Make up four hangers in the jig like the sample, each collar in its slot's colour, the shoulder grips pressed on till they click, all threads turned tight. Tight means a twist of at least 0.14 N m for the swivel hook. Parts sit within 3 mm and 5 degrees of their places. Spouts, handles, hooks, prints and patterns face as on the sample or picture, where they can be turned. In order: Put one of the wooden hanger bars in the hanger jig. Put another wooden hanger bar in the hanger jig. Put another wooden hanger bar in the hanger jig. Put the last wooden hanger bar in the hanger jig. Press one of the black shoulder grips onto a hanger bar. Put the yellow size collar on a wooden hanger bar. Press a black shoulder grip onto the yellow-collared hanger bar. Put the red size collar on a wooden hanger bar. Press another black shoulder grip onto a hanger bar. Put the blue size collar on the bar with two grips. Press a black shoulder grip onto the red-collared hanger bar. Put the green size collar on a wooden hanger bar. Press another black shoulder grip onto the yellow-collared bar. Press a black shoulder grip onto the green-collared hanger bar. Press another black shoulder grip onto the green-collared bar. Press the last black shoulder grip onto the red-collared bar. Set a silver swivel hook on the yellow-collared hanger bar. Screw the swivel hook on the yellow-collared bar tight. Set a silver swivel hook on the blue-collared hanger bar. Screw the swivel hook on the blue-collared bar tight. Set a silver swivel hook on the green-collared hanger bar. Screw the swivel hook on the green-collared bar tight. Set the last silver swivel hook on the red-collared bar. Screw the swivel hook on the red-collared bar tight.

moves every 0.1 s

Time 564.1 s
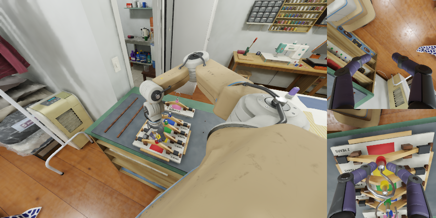C543 R494632329501600500415501553018t500482645i500517646e536540351 L394604239500600500409500458041t500529646i500471646e387518190 E452543

R501498499500483500500
R501498499500467500500t500499501e497496500
R501498499500454500500
R500499499500445500500
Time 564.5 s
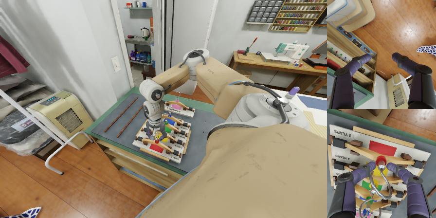C543 R494631329501600500400501505020t500481646i500518646e535538351 L394603239500600500409500458041t500529646i500471646e387518189 E452543

R501499499500443500500i500501501e497494500
R501499499500443500500
R501498499500442500500
R501498499500443500500
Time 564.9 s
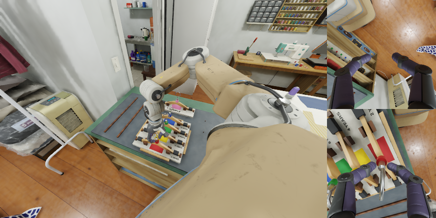C543 R494631329500600500428500431021t500481646i500519647e535537351 L394604239500600500409500458041t500529646i500471646e387518189 E452543

R501499499500443500500
R500499499500442500500e496494499
R500499499500443500500
R501498499500442500500
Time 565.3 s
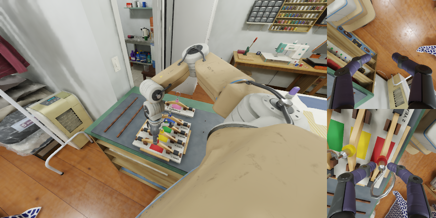C543 R494631329500600500502500400021t500481646i500519647e534534351 L394603239500600500409500458041t500529646i500471646e387518189 E452543

R501498498500442500500
R501499499500443500500e496494499
R501499499500442500500
R500498499500443500500
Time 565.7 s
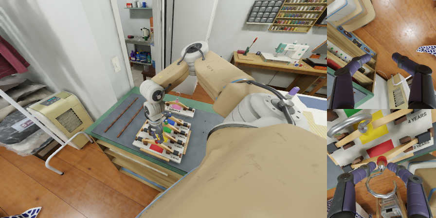C543 R494631329500600500574500433021t500481646i500519647e533533351 L394604239500600500409500458041t500529646i500471646e387518189 E452543

R501499499500443500500
R501499499500443500500
R501499499500442500500e495495498
R500498499500443500500
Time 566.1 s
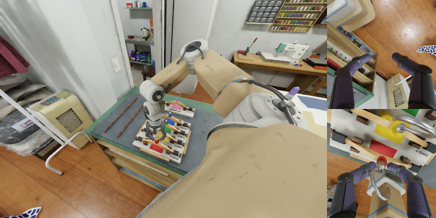C543 R494631329500600500600500508021t500481646i500519647e533531350 L394604239500600500409500458041t500529646i500471646e387518189 E452543

R501498499500442500500
R501498499500444500500e500503500
R501499499500449500500
R501499499500457500500
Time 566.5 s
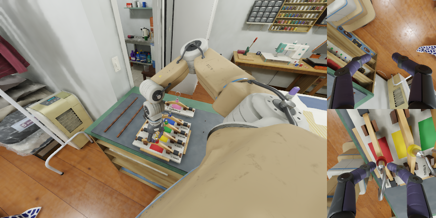C543 R494631329501600500566500575021t500481646i500519647e532531350 L394603239500600500409500458041t500529646i500471646e387518189 E452543

R501499499500473500500
hold
hold
R500498499
Rt500506500i500494500
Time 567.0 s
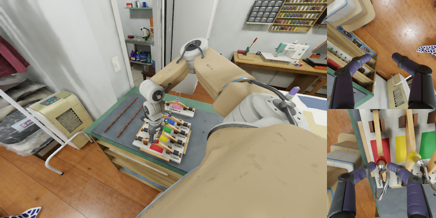C543 R494631329501600500553500585021t500481646i500519647e532531350 L394603239500600500409500458041t500529646i500471646e387518189 E452543

R500498499500500501500
R500499499500499501500t500506500i500494500
R500499499t500506500i500494500
Rt500507497i500490496
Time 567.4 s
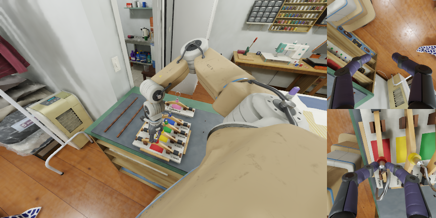C543 R493631329500600500553500585009t500488647i500514648e533531350 L394603239500600500409500458041t500529646i500471646e387518189 E452543

R500500499t500518490i500472484
R500500499500502500500t500529481i500458469
R501499499500516500500t500532479i500455466
R501499499500531500500
